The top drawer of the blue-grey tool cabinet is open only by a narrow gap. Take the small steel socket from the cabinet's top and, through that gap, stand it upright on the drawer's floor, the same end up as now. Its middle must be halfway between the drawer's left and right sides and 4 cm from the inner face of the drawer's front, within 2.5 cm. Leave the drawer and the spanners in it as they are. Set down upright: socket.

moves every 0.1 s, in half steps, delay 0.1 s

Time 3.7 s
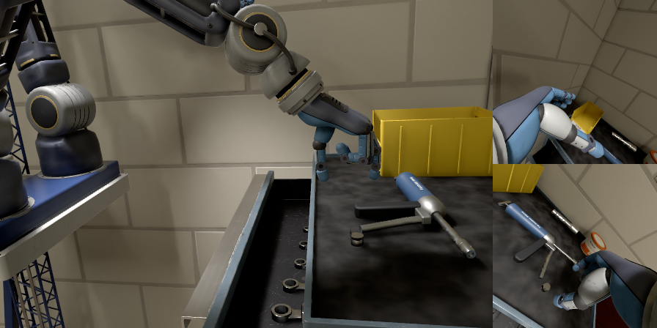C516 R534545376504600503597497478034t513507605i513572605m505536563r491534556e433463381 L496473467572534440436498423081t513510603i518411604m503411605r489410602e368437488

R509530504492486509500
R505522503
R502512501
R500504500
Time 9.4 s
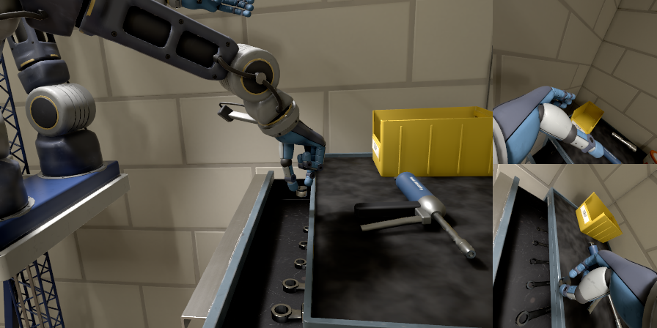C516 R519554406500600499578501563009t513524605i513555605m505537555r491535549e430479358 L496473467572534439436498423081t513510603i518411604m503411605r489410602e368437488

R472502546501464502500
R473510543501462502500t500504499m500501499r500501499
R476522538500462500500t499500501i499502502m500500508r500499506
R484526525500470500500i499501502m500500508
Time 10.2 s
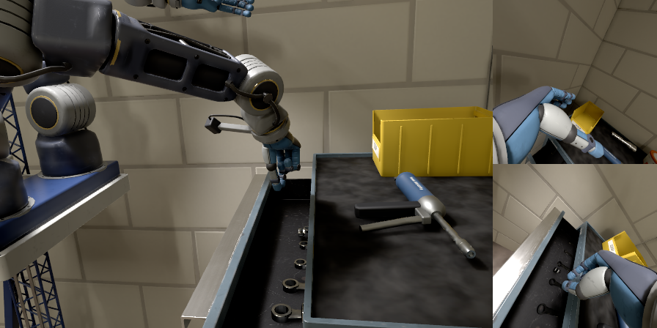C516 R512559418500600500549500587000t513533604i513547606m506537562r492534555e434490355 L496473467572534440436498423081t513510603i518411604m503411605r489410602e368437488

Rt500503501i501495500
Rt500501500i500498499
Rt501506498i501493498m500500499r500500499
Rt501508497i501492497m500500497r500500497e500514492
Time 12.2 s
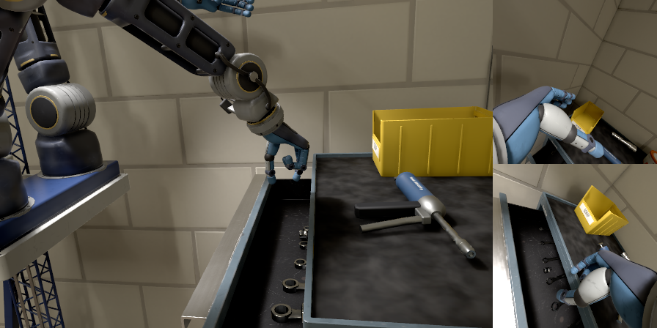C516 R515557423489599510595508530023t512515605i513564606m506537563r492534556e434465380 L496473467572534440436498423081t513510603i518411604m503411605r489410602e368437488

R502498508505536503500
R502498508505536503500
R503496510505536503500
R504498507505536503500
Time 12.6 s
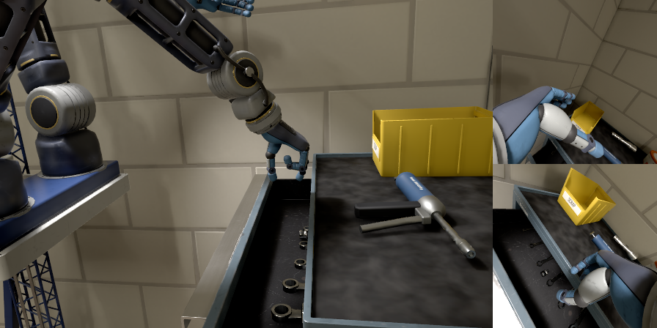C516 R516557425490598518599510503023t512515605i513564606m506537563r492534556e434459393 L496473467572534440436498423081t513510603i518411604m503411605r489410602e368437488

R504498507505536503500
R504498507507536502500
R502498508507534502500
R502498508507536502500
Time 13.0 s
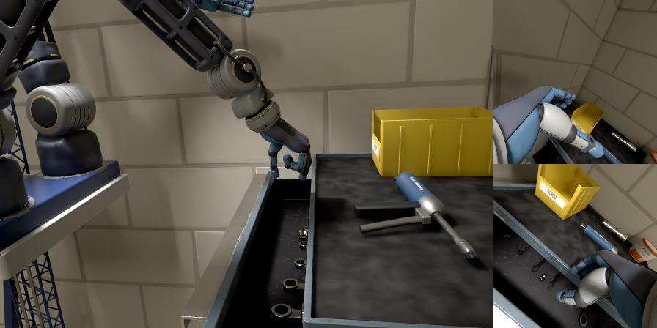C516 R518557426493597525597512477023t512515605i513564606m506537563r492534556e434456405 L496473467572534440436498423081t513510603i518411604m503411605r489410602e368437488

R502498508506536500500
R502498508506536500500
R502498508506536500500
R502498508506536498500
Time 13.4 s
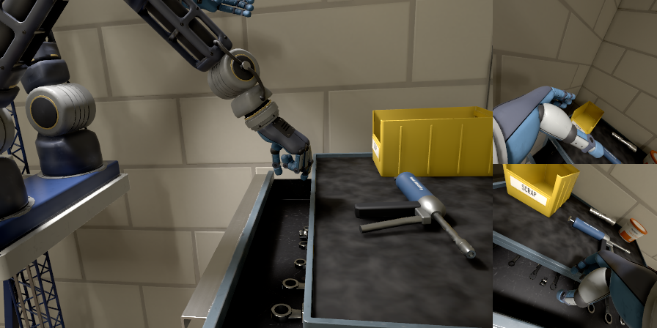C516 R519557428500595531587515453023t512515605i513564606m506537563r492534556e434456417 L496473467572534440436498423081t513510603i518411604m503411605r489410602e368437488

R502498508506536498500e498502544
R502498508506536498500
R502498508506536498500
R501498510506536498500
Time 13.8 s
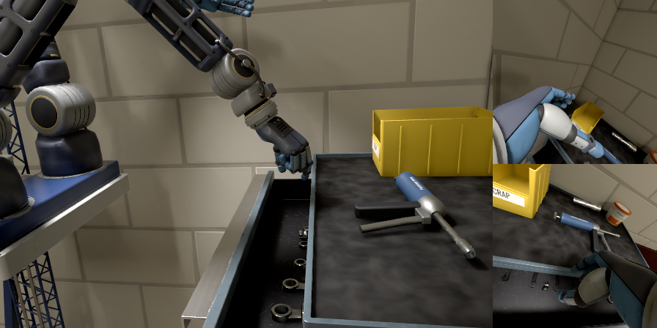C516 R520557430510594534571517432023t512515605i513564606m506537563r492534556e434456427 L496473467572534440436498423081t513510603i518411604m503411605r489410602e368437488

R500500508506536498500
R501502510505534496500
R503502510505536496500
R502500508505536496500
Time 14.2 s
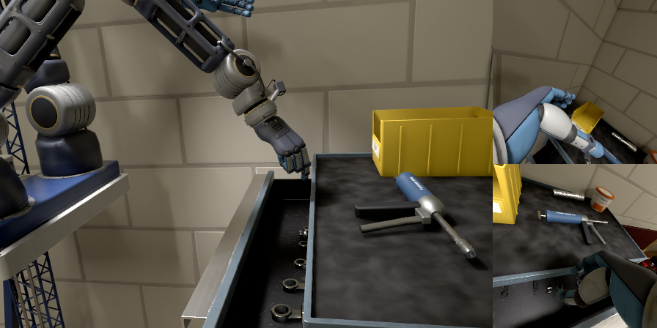C516 R521557432522592534548520415023t512515605i513564606m506537563r492534556e434458436 L496473467572534440436498423081t513510603i518411604m503411605r489410602e368437488

R500502508505536494500
R500502508505536494500
R500504508505536494500
R500506508505536494500
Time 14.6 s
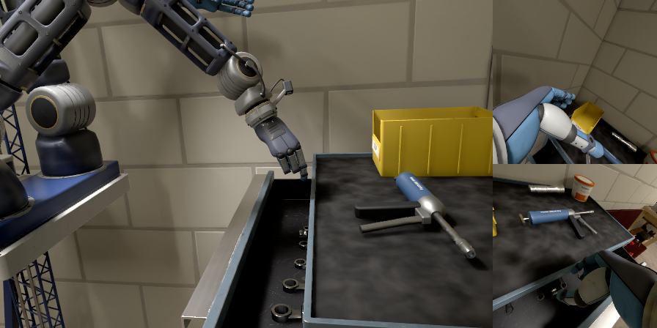C516 R522558434533590530527522406023t512515605i513564606m506537563r492534556e434462444 L496473467572534440436498423081t513510603i518411604m503411605r489410602e368437488

R500506508505536494500
R500506506505536494500
R499508504503534495500e509518516
R497508503503534495500e512516505
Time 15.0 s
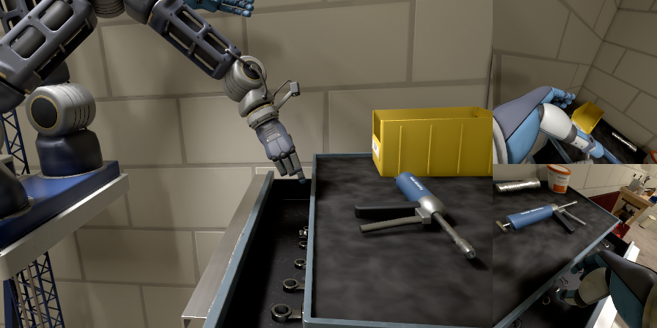C516 R523560435544587523502524403023t512515605i513564606m506537563r492534556e435466450 L496473467572534440436498423081t513510603i518411604m503411605r489410602e368437488

R497506503503528495500e511512503
R499508502501520496500
R498514501499514498500e511514501
R498526501e514516498
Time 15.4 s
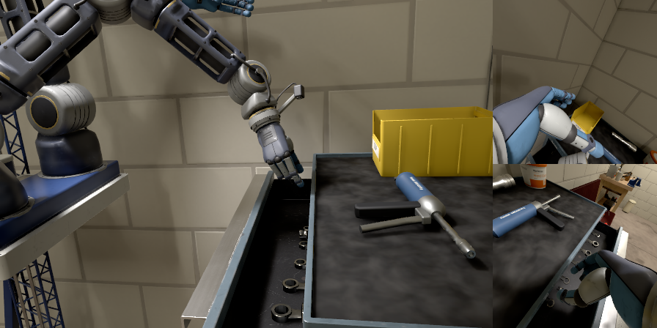C516 R523562435550585515484526405023t512515605i513564606m506537563r492534556e437468451 L496473467572534440436497423081t513510603i518411604m503411605r489410602e368437488

R498538499500502500500e517520501
R498548501e517528514
R498554499
R498552501
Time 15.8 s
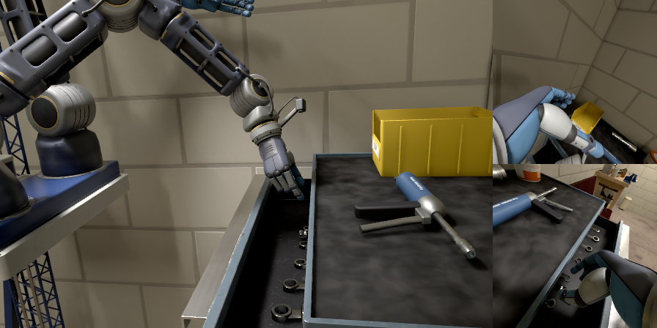C516 R523571435550585514482526405023t512515605i513564606m506537563r492534556e441474453 L496473467572534440436498423081t513510603i518411604m503411605r489410602e368437488

R498552501
R498550501
R499542498
R501530498
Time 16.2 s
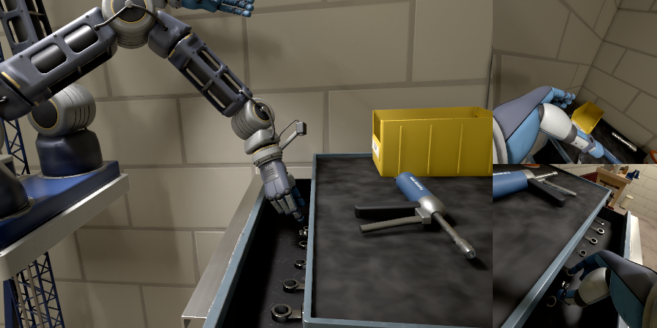C516 R523583435550586514482525405023t512515605i513564606m506537563r492534556e444482456 L496474467572534439436498423081t513510603i518411604m503411605r489410602e368437488

R502516499e505518511
R502506499e501512510
hold
R498500499
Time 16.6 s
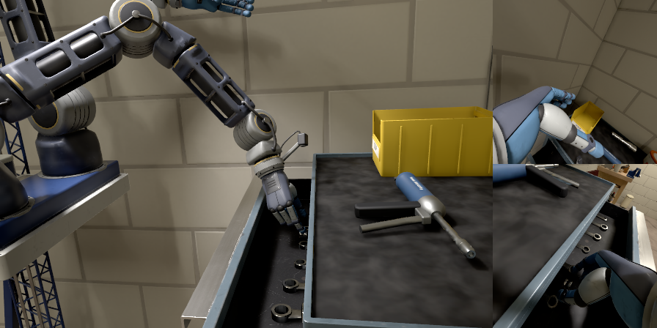C516 R524586435550585514482526405023t512515605i513564606m506537563r492534556e445484457 L496474467572534440436497423081t513510603i518411604m503411605r489410602e368437488

hold
hold
R500500500
R506512498
R509524495502502499500
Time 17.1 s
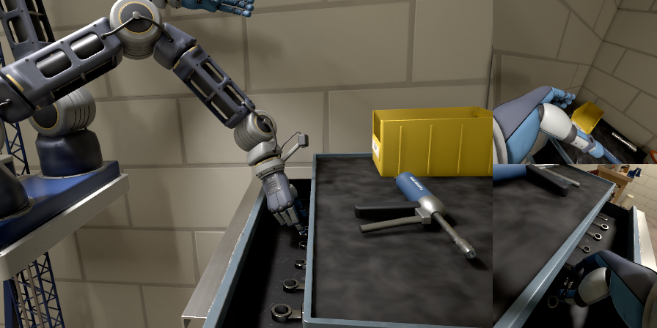C516 R525589435550586514482526405023t512515605i513564606m506537563r492534556e445486457 L496473467572534439436498423081t513510603i518411604m503411605r489410602e368437488

R512524497
R510518497
R506512498
R502504499
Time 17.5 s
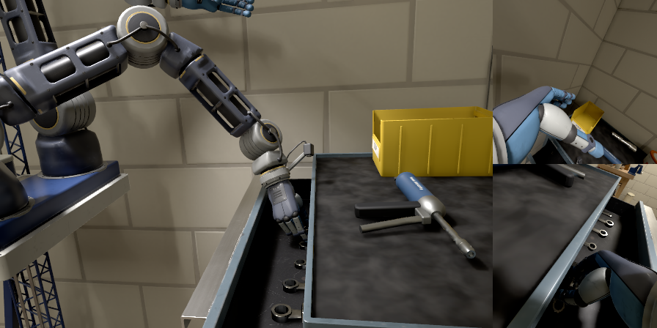C516 R527592434550585514482526405022t512515605i513563605m506537563r492534556e448490457 L496473467572534439436498423081t513510603i518411604m503411605r489410602e368437488

R500500500
Ri499501500
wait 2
Rt500506500i500495500
hold
R498500501t500506500i500495500
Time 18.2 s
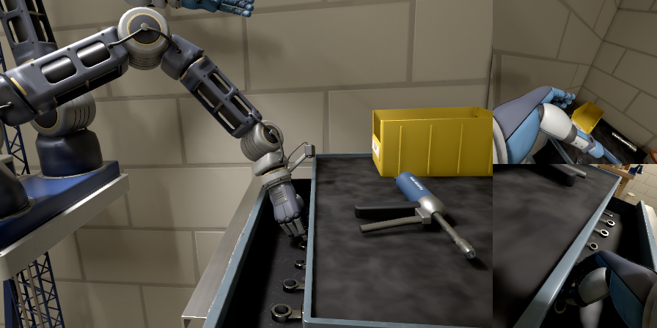C516 R527592434550585514482526405017t512519605i513560605m506537563r492534556e448490457 L496474467572534439436498423081t513510603i518411604m503411605r489410602e368437488

Rt500505500i500494500
Rt500505500
Rt500505500i500494500
Rt500504499i500496499m500500499r500500499
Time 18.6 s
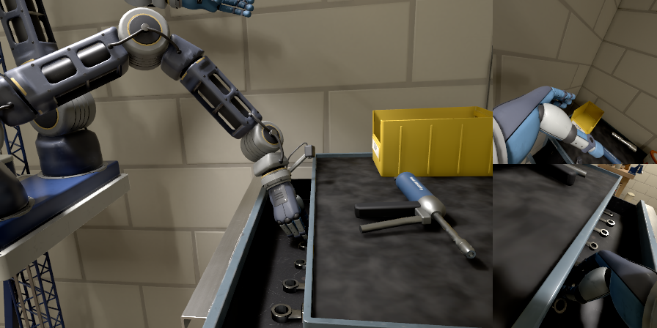C516 R527593434550585514482526405011t513523605i513556606m506537563r492534556e448490457 L496473467572534439436498423081t513510603i518411604m503411605r489410602e368437488

Rt501506498i501494498m500500497r500500497
hold
Rt500509498i501492498m500500497r500500498
Rm500500497r500500498
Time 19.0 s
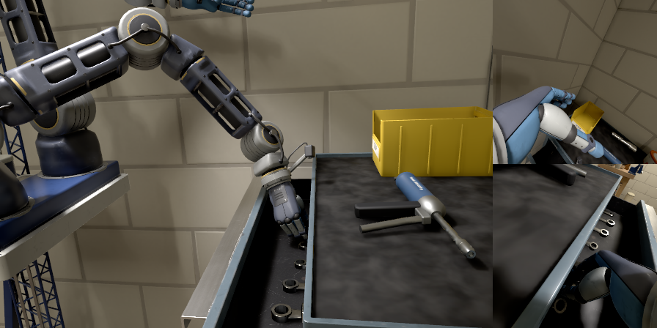C516 R527593434550585514482526405010t513523605i513555605m506537560r492534553e448490457 L496473467572534439436498423081t513510603i518411604m503411605r489410602e368437488

hold
hold
Rt501508498m500500498r500501498
Re494508516
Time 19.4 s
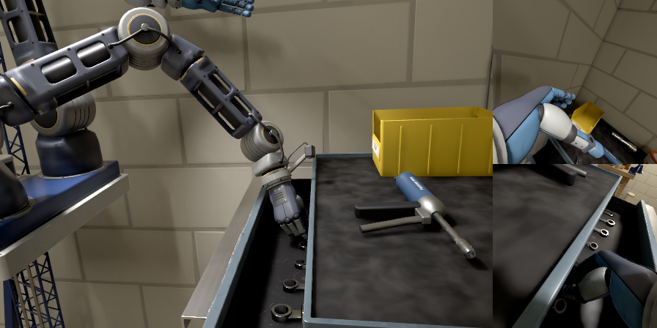C516 R527593434550585514482526405010t512523605i513555605m506537557r492534551e448490457 L496473467572534439436498423081t513510603i518411604m503411605r489410602e368437488

Re489514528
Re489518532
Re488518531
Re486520531
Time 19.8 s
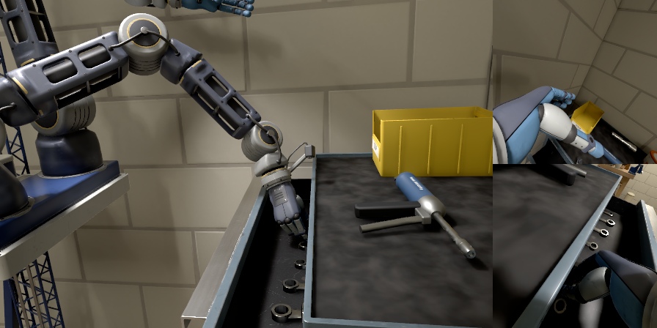C516 R527593434550585514482526405010t512523605i512555605m506537556r492535550e446494463 L496473467572534439436497423081t513510603i518411604m503411605r489410602e368437488

Re488522529
Re488522529
R498498499e488524529
Re486526529
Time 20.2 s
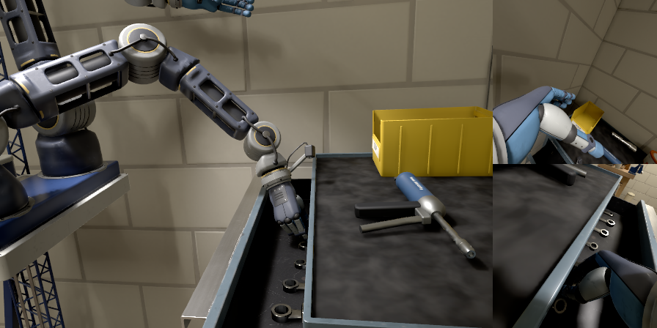C516 R527593434550585514482526405010t512523605i512555605m506537556r492535550e443498469 L496473467572534439436498423081t513510603i518411604m503411605r489410602e368437488

R496494499
R492488500498498499500
R488480501
R482472501
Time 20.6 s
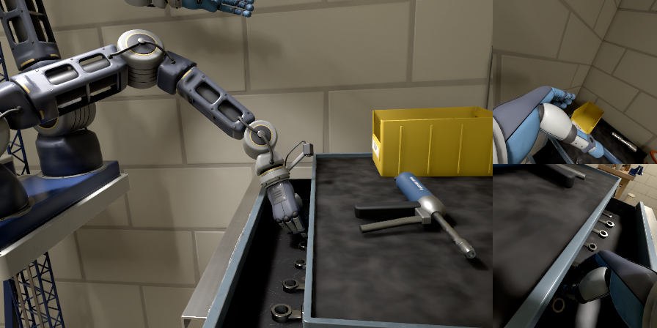C516 R525590434551585514483526405010t512523605i512555605m506537556r492535550e441499472 L496473467572534439436498423081t513510603i518411604m503411605r489410602e368437488

R482458501
R482444503
R486436502
R494434500
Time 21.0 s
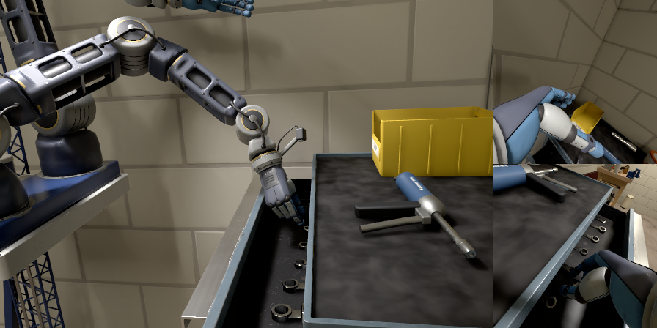C516 R523580435551585514483526405010t512523605i512555605m506537556r492535550e436490473 L496473467572534439436498423081t513510603i518411604m503411605r489410602e368437488

R498434501
R498432501e480474504
R498436499e478486511
R498446501e482492511
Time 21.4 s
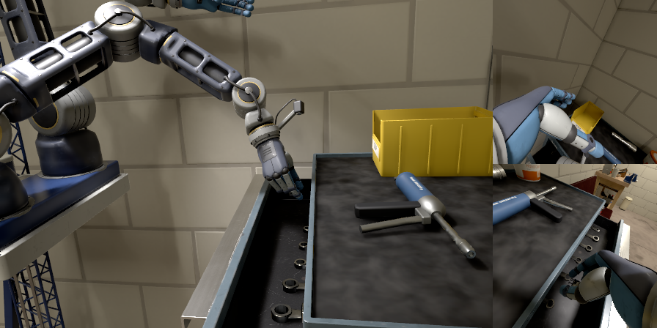C516 R522566435551585514483525405010t512523605i512555605m506537556r492535550e431484474 L496474467572534439436497423081t513510603i518411604m503411605r489410602e368437488

R498464501e490496507
R498482501e497498503
Re500502500
hold
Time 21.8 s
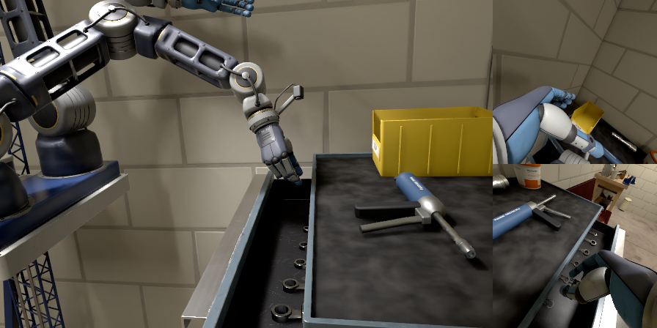C516 R522561435551585514483525405010t512523605i512555605m506537556r492535550e430483475 L496474467572534439436497423081t513510603i518411604m503411605r489410602e368437488

hold
Re500510508
Re498526521
Re496538528
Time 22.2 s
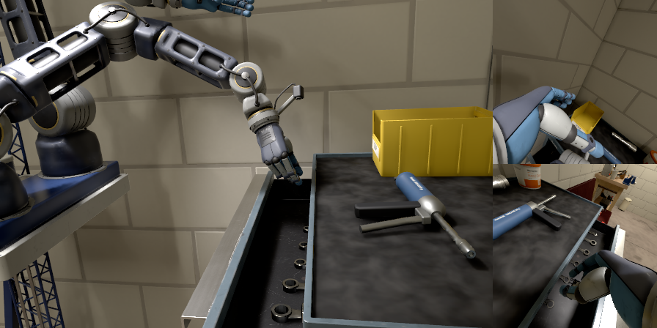C516 R523561435551585514483525405010t512523605i512555605m506537556r492535550e429486477 L496473467572534440436498423081t513510603i518411604m503411605r489410602e368437488

Re496544528
Re496548528
Re496554528
R499496498500498500500e497550524
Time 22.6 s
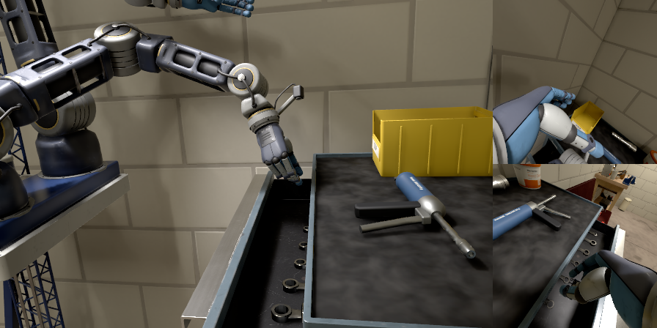C516 R522561435551585514483525405010t512523605i512555605m506537556r492535550e428496483 L496474467572534439436497423081t513510603i518411604m503411605r489410602e368437488

R500484487498492501500e500520508
R502472472496484501500
R507476444494476500500
R511488416492468500500
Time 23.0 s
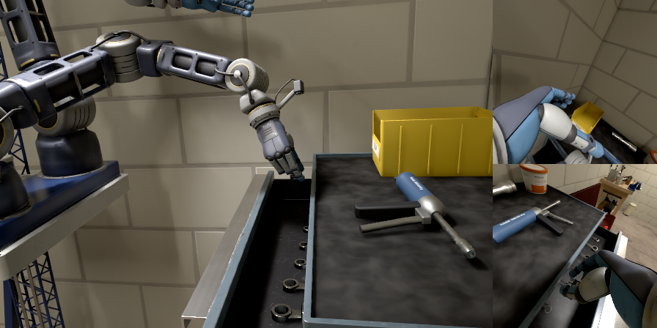C516 R524558429548586517494523403010t512523605i512555605m506537556r492535550e429494481 L496473467572534439436498423081t513510603i518411604m503411605r489410602e368437488

R513494402491464498500e539442434
R513496402491464498500e541446426
R514498404489464499500e541436405
R512500405489464499500
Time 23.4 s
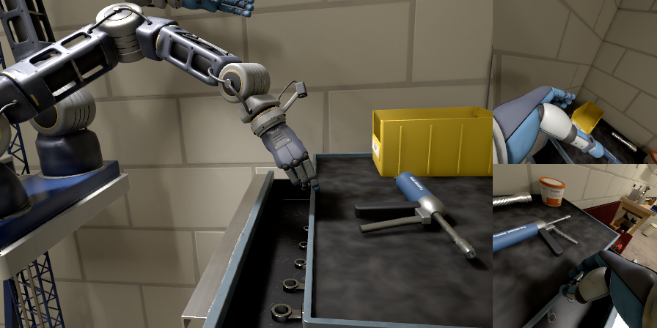C516 R527557408543587523520516403010t512523605i512555605m506537556r492535550e438481465 L496474467572534439436497423081t513510603i518411604m503411605r489410602e368437488

R511498409491466496500
R511498416493468496500
R510496426493472498500
R508496435493476498500
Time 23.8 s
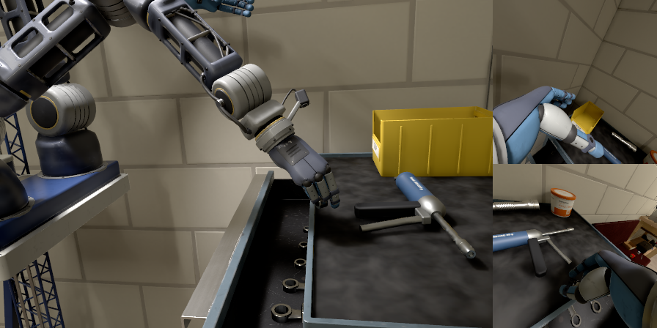C516 R530557390540588528542510410010t512523605i512555605m506537556r492535550e442466433 L496473467572534439436498423081t513510603i518411604m503411605r489410602e368437488

R506500442495476497500
R507498440495476497500
R509496437494476495500
R509500437494474495500
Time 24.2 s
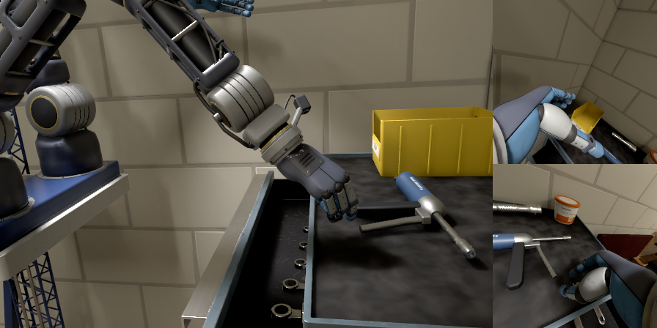C516 R532558377536588530557505418010t512523605i512555605m506537556r492535550e440462401 L496473467572534439436498423081t513510603i518411604m503411605r489410602e368437488

R507508440496476495500
R505524455497478497500
R504526470497484497500
R500518487499492498500
